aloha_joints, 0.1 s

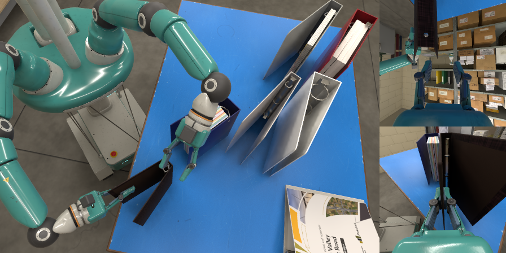R joints 7 67 44 -125 -82 69, 664 -52 1041, 2 96 -27, 100 -3 0, 2. L joints -2 52 41 33 66 102, 717 76 1168, 36 -75 -56, 91 40 4, 50. Torso joints 588. Camera 854 -3 1794, -31 26 -91, 56 83 5
[-0.031, 0.905, 0.712, 0.574, 1.149, 1.782, 0.52, 0.123, 1.171, 0.775, -2.188, -1.426, 1.201, 0.02, 0.588]

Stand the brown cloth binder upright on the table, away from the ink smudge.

[-0.013, 0.949, 0.704, 0.663, 1.099, 1.769, 0.52, 0.123, 1.240, 0.670, -2.164, -1.401, 1.236, 0.00, 0.588]
